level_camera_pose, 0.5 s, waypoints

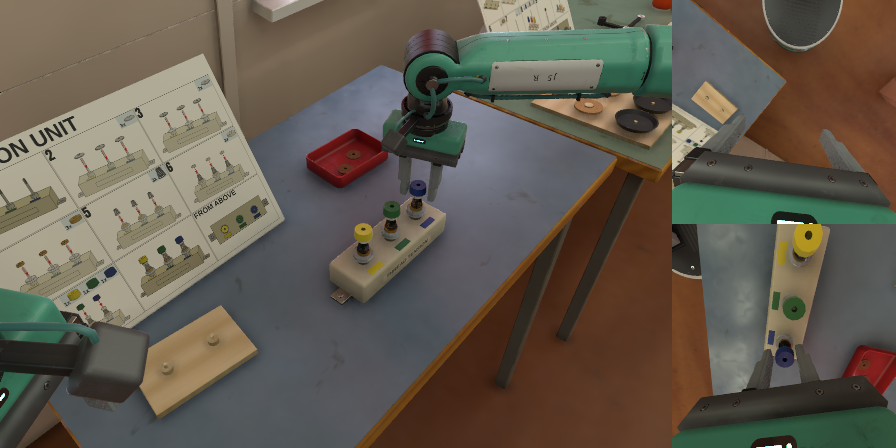R 112 535 636, 0 100 1, -92 0 40, 33. L -187 329 123, 0 100 0, -24 0 -97, 110. Base. Camera 636, -2 69 72, 100 3 0
R528634409500600501408500540033 L453582281500600500476500403110 B500500500

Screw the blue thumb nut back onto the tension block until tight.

R528634409499600500423500436033
